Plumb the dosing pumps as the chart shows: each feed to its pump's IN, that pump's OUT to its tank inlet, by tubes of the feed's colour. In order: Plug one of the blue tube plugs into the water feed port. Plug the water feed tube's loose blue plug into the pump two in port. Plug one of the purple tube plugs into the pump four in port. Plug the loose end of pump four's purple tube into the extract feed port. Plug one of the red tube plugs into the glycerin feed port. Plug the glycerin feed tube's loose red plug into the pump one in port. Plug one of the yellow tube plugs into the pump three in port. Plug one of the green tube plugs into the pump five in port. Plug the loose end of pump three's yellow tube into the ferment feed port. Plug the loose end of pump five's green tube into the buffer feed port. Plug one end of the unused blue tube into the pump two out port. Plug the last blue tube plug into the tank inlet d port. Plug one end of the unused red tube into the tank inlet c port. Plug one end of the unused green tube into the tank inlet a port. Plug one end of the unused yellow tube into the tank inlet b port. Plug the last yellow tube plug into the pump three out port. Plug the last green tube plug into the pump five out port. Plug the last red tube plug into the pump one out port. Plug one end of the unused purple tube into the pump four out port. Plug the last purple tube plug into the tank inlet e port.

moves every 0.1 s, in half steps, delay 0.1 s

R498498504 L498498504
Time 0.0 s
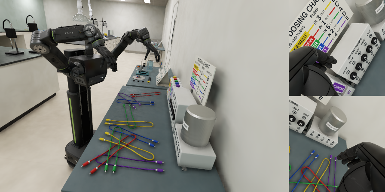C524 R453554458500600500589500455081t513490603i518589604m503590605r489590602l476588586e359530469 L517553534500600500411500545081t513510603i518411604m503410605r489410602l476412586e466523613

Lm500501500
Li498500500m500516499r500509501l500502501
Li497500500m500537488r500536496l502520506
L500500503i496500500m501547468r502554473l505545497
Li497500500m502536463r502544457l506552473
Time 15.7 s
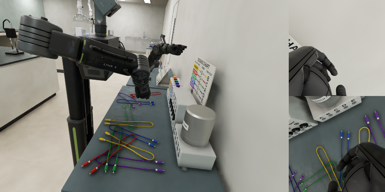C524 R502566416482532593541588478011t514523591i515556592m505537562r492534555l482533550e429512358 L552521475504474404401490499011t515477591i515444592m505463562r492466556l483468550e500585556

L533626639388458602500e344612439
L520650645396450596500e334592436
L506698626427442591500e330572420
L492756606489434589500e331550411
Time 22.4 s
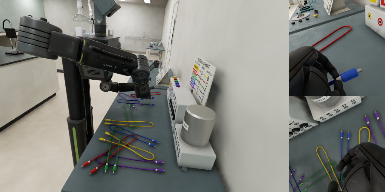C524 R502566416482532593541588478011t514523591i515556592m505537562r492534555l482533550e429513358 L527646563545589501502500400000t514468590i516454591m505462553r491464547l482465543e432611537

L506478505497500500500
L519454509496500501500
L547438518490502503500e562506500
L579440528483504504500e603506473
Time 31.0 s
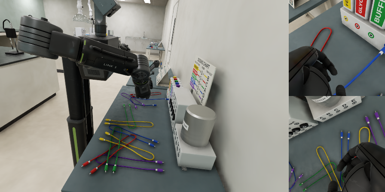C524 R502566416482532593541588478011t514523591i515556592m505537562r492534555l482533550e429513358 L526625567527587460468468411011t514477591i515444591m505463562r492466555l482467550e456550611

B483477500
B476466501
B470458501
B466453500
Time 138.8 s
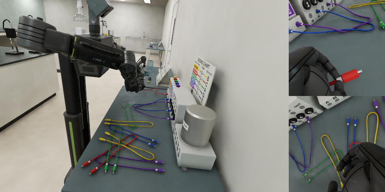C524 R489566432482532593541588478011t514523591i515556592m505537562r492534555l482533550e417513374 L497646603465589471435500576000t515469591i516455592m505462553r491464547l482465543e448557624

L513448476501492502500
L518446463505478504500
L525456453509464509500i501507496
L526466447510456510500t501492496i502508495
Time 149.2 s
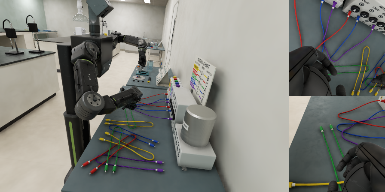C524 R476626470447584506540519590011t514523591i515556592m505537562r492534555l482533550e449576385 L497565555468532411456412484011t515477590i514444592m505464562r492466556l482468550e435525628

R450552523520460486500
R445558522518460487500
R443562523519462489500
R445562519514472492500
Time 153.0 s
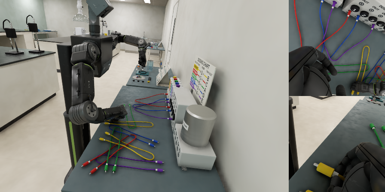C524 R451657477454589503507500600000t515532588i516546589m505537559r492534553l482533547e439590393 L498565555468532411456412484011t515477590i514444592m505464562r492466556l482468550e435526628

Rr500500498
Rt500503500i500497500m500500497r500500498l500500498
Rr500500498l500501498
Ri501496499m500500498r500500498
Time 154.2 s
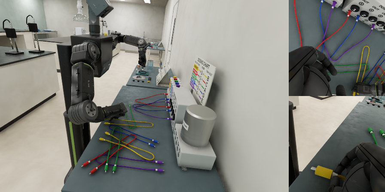C524 R451652477455589503507500600000t515531589i516546591m505538553r492535548l482535543e439588392 L498565555468532411456412484011t515477590i514444592m505464562r492466556l482468550e435525628

R497470500
hold
hold
hold
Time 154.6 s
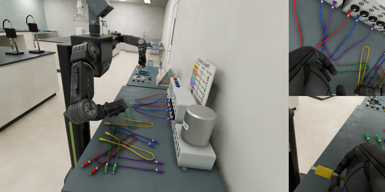C524 R451646477454589503507500600000t515531589i516546591m505538553r491536547l482535543e440586390 L498565555468532411456412484011t515477590i514444592m505464562r492466556l482468550e435525628

hold
R499498498500502500500e508496497
R502496499499508498500e510490493
R507494500497518500500e511482487
R513494501493528500500e511478485
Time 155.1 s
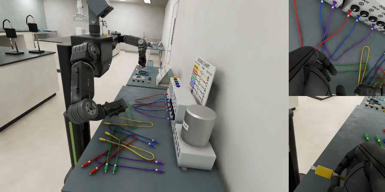C524 R452646477455589503508500600000t515531589i516546591m505538553r491536547l482535543e441586389 L498565555468532411456412484011t515477590i514444592m505464562r492466556l482468550e435526628

R520492500491538501500e514472482
R524490500491546501500e516468481
R527488500492552503500e518466480
R530488501492556503500e517468483
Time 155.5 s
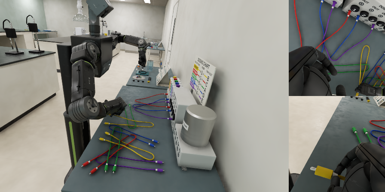C524 R455645478455589508528505596000t515531589i516546591m505538553r491536547l482535543e443581387 L498565555468532411456412484011t515477590i514444592m505464562r492466556l482468550e435526628

R533488501493558505500e517472486
R536486502493558505500e516474488
R538484502493560505500e517480493
R540482504493562505500e519482496
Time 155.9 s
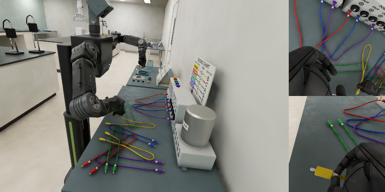C524 R461643478458589519558510581000t515532589i516546591m505538553r491536547l482535543e446576384 L498565555468532411456412484011t515477590i514444592m505464562r492466556l482468550e435526628

R544482503495566506500e522486499
R547478504496568508500e530486504
R551476503497570507500e539486507
R554470503497572507500e551484513
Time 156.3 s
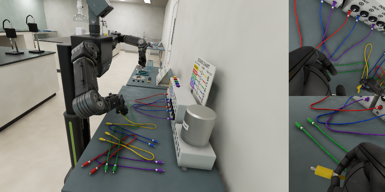C524 R469640479464588530583516554000t515532589i516546591m505538553r491536547l482535543e450573384 L498565555468532411456412484011t515477590i514444592m505464562r492466556l482468550e435526628

R557466504499572508500e560480519
R560462504499572508500e571474523
R557460504499568508500e575470530
R551460503500562507500e576466531
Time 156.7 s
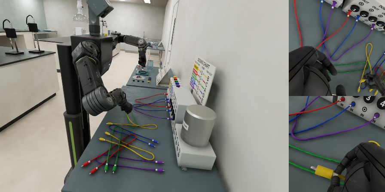C524 R479634480475587542597521515000t515532589i516546591m505538553r491536547l482535543e459570386 L498565555468532411456412484011t515477590i514444592m505464562r492466556l482468550e435526628

R543462501500552507500t501505498e568464530
R534466500501542504500t501507497i501494497e557466525
R524474500501530504500t501508497e542472521
R513484498500518503500t501505498i501496498m500500499e528480515
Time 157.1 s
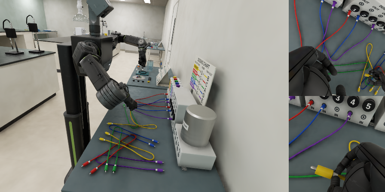C524 R487628481486586549595525483000t515532589i516546591m505538553r491536547l482535543e471564391 L498565555468532411456412484011t515477590i514444592m505464562r492466556l482468550e434525628

R504492499e513492508
hold
hold
R517502507500504500500
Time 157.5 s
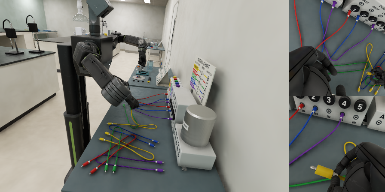C524 R489626481489586550593526476000t515532590i516546591m505538552r491536547l482535543e474562393 L498565555468532411456412484011t515477590i514444592m505464562r492466556l482468550e434525628

R540504515500508503500
R563506524501520509500
R573506529504532512500e541502544
R574506528505540514500
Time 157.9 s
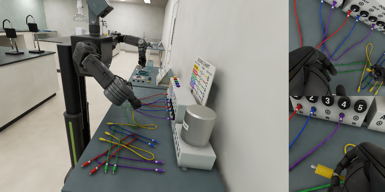C524 R495627484489586550592528472000t515532590i516546591m505538552r491536547l482535543e477562396 L497565555468532411456412484011t515477590i514444592m505464562r492466556l482468550e434526628

R571506528505542514500t501506497i501494497
R567506526506542515500t501507497i501493496
R562506525508544514500t501508496i501492496
R559506524509544513500t501510495i501491495
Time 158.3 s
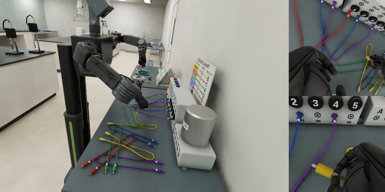C524 R508628489494584555579537452000t515532590i516546591m505538552r491536547l482535543e483564404 L498565555468532411456412484011t515477590i514444592m505464562r492466556l482468550e434525628

R557506521509544513500t501511494i502490494e520514542
R557508521511544512500t501511494i501489493e519512540
R553508519511544512500
R552508517513544511500t501511494
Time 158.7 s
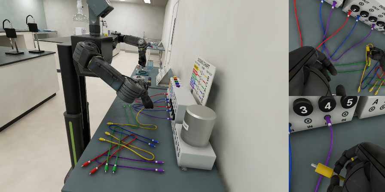C524 R519629493502580560561546436000t515532590i517546591m505538552r491536547l482535543e487567411 L498565555468532411456412484011t515477590i514444592m505464562r492466556l482468550e434525628

R549508517514542510500
R546510516514542510500
R544512513516544508500
R540514511515544507500e502518530
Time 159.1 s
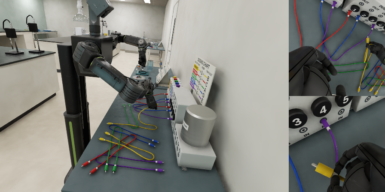C524 R528631497513576564540555427000t515532590i517546591m505538552r491536547l482535543e488570417 L498565555468532411456412484011t515477590i514444592m505464562r492466556l482468550e434525628

R535516507516544506500e501518526
R531522502515542504500
R530528501517542503500e487536524
R532536497517542503500e471558528
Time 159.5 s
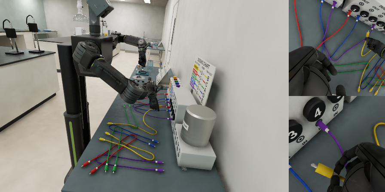C524 R536634499527571565518563425000t515532590i517546591m505538552r491536547l482535543e488574422 L498565555468532411456412484011t515477590i514444592m505464562r492466556l482468550e434525628

R534546493517542503500e460572533
R537554491513534501500e467560536
R539556489509524499500e479540537
R533546491e490522531
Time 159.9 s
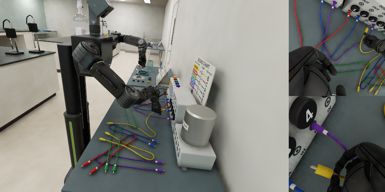C524 R542641498540565564499570429000t515532590i517546591m505538552r491536547l482535543e483584427 L498565555468532411456412484011t515477590i514444592m505464562r492466556l482468550e434525628

R527532493502506499500e494516526
R515518494e497510517
Rt501510495i500491495e498504511
Rt500506497i499494497
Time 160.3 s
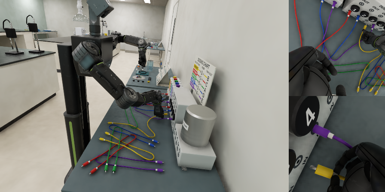C524 R548648497544564563495572431000t515532590i517546591m505538552r491536547l482535543e482587432 L498565555468532411456412484011t515477590i514444592m505464562r492466556l482468550e434526628

Rt500505498i499495498
hold
Ri501495497
hold
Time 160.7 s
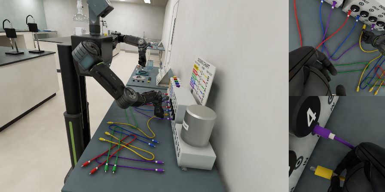C524 R548648497544564563495572430000t514532590i516546592m505538552r491536547l482535543e482587432 L498565555468532411456412484011t515477590i514444592m505464562r492466556l482468550e434525628

hold
R506500498
R516500498502500499500
R522500499
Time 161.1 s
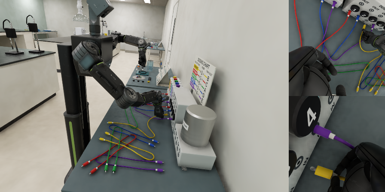C524 R548648497544564563495572430000t514532590i516546592m505538552r491536547l482535543e482587432 L498565555468532411456412485011t515477590i514444592m505464562r492466556l482468550e434525628

R523498498
R520498498500504497500t501506497i501494497
R518496497500508493500
R517492500499510491500
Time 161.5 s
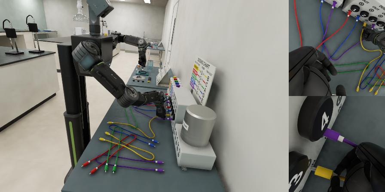C524 R552648497545564563495572431000t514532590i516546592m505538552r491536547l482535543e483586435 L498565555468532411456412484011t515477590i514444592m505464562r492466556l482468550e434525628

R515488504499508491500
R512488504
Rt501508496i501493496
Rt502509496i502492495
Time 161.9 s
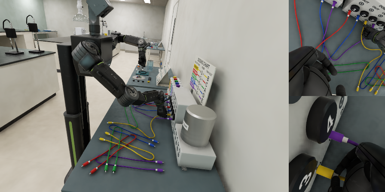C524 R555647498551562560495572430000t514532590i516546592m505538552r491536547l482535543e483586437 L497565555468532411456412484011t515477590i514444592m505464562r492466556l482468550e434525628

Rt502510495i502491494
Rt502511494i502489494
Rt501511493i501488493
hold
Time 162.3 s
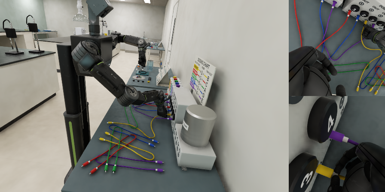C524 R555647498551562560495572430000t515533590i517546591m505538552r491536547l482535543e483586437 L497565555468532411456412485011t515477590i514444592m505464562r492466556l482468550e435526628

R510498497t502511494
R512498496
R518498494
R523498494
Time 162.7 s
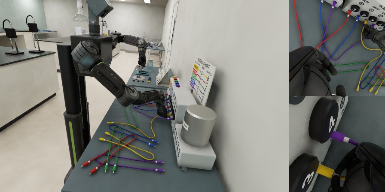C524 R555647498551562560495572430000t514533590i516546591m505538552r491536547l482535543e483586437 L497565555468532411456412485011t515477590i514444592m505464562r492466556l482468550e435526628

R525498494
R524500495
hold
hold
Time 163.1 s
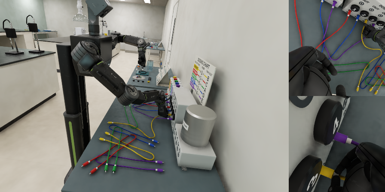C524 R556647498551562560494572430000t514533590i516546591m505538552r491536547l482535543e484586438 L497565556468532411456412485011t515477590i514444592m505464562r492466556l482468550e435526628

hold
hold
R512500496
R503500498
R499500498
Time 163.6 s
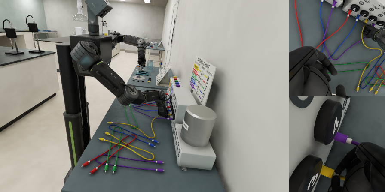C524 R556647498551562560494572430000t514533590i516546591m505538552r491536547l482535543e484586438 L496565555468532411455412485011t515477590i514444592m505464562r492466556l482468550e435526628

R496500498i502489494
R494500499t501507496i501494496m500500503r500500501l500500501
Rt501498499i500503499m500498506r501499505l500499503
Rt500491500i499509500m500499506l501497505
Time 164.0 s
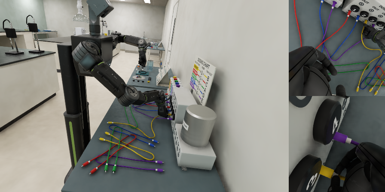C524 R556647498551562560495572430000t514532590i516546591m505538553r491536547l481535543e483586437 L498565555468532411456412485011t515477590i514444592m505464562r492466556l482468550e435526628

Rt500490501i499510501r500498507l501498506
Rt500491501i499508501m500501505r500499504l501499505
Rt500497501i499503501m500500504l500500504
Rr500500502l500500503
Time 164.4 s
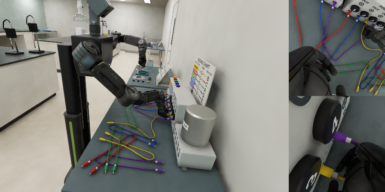C524 R556647498551562560495572430010t514523590i515556592m505537559r492534554l482533549e483586437 L498565555468532411456412484011t515477590i514444592m505464562r492466556l482468550e434525628

Rr500500501
hold
R493496497
R475486503
R454476508500498500500e483516480
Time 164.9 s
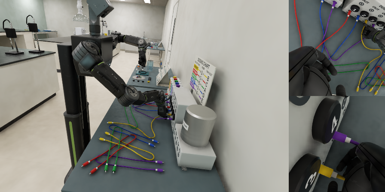C524 R556647498551562560495572430011t514523591i514556592m505536562r492534556l482532552e483586437 L498565555468532411456412484011t515477590i514444592m505464562r492466556l482468550e434525628

R440464519494486499500l500501500
R435460529490474500500l500500499
R442462536484464499500i500499499
R451468542482458498500l500500499
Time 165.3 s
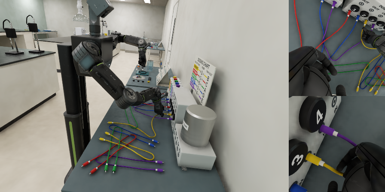C524 R547642501547563561499570428011t514523591i514557592m505536562r492534556l482533552e481588433 L498565555468532411456412485011t515477590i514444592m505464562r492466556l482468550e434525628

R460474541482456498500l500500499
R465480540483456497500
R468484538482456496500
R468486535484456494500e518482514
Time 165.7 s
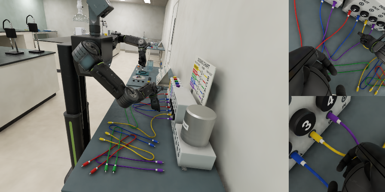C524 R539637508532570564519562423011t514523591i514556591m505536562r492534556l482533550e483586434 L498565555468532411456412485011t515477590i514444592m505464562r492466556l482468550e434525628

R467486533483456493500e518480512
R466488532483456493500
R465490530484456492500
R461492528486458490500
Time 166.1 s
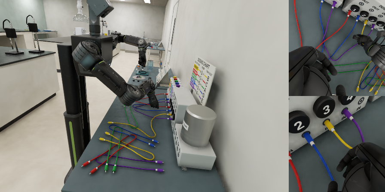C524 R533635514519575563541552425011t514523591i514556591m505536562r492534556l482533550e485584436 L498565555468532411456412485011t515477590i514444592m505464562r492466556l482468550e434525628

R460494523485458489500
R456494521486456488500
R454496518486456488500e509488499
R452496515488456487500e508488494
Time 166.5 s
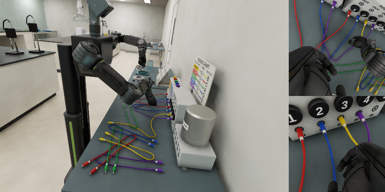C524 R526635519508580559562542434011t514523591i514556591m505536562r492534556l482533550e486582437 L498565555468532411456412485011t515477590i514444592m505464562r492466556l482468550e434525628

R450496513488458487500e507488493
R448498510490456485500e506492491
R447498508491456484500e505492489
R444500508493456483500e504492488
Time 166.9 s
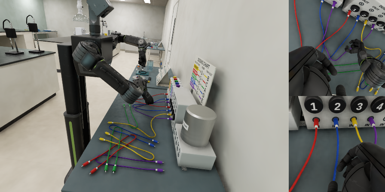C524 R518634522500584554581532450011t514523591i514556591m505536562r492534556l482533550e488580436 L498565555468532411456412485011t515477590i514444592m505464562r492466556l482468550e434525628

R443502506493458483500
R440504506493458483500
R439506504496456483500
R437508505496456483500
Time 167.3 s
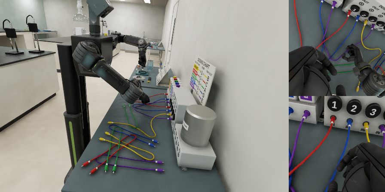C524 R508635523496587549593521471011t514523591i514556591m505536562r492534556l482533550e488579434 L498565555468532411456412485011t515477590i514444592m505464562r492466556l482468550e434525628

R435510505497456482500e497500490
R432514504499456481500e497500490
R430520505500456483500e494504492
R430528508500458483500e490512497
